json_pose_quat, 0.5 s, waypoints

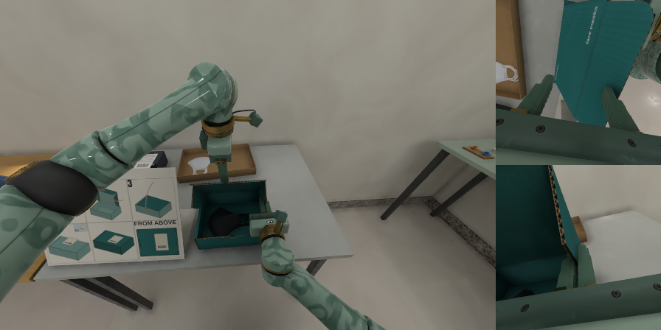R 506 -144 882, 99 -12 -8, -12 -99 0, 2. L 518 -28 1042, 12 -2 -99, -98 14 -12, 69. Base. Head -12 40. Camera 167 -18 1339, 75 -16 -64, -21 -98 0
{"right": {"position": [0.506, -0.144, 0.882], "rotation": [0.041, 0.734, -0.042, 0.677], "gripper": 0.002}, "left": {"position": [0.518, -0.028, 1.042], "rotation": [0.037, -0.656, 0.753, -0.047], "gripper": 0.069}, "base": [0.000, 0.000, 0.000], "head": [-0.209, 0.698]}

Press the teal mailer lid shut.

{"right": {"position": [0.506, -0.144, 0.881], "gripper": 0.000}, "left": {"position": [0.511, -0.027, 1.028], "rotation": [0.015, -0.655, 0.755, -0.021], "gripper": 0.070}}
